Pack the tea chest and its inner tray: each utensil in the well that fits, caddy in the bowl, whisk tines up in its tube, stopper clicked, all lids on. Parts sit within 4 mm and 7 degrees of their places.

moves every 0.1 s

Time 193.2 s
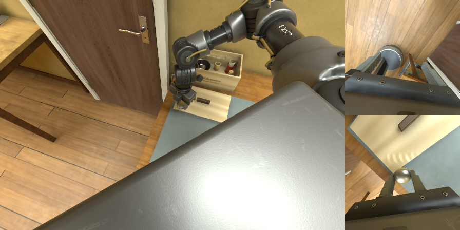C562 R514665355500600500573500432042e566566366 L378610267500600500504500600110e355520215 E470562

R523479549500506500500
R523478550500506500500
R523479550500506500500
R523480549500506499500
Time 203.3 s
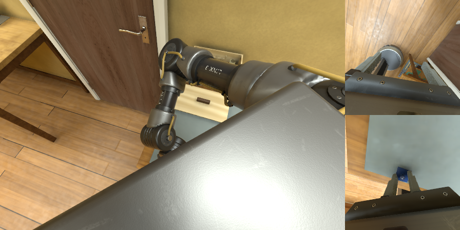C562 R503682287500600500596500528027e508589344 L378610267500600500504500600110e355520215 E470562

hold
hold
hold
hold
R501500500500500500495
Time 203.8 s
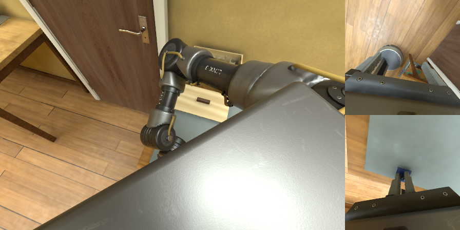C562 R503682287500600500596500528012e508589344 L378610267500600500504500600110e355520215 E470562

R501495500
R501486500
R502480506
R506480516
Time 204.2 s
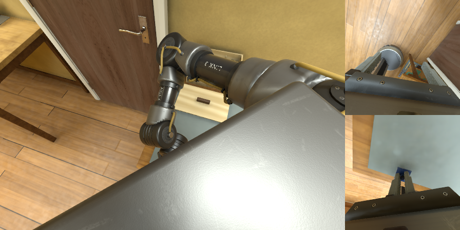C562 R504676289500600500596500528012e506585345 L378610267500600500504500600110e355520215 E470562

R513482530
R519483542
R522485550
R523486552e577480533
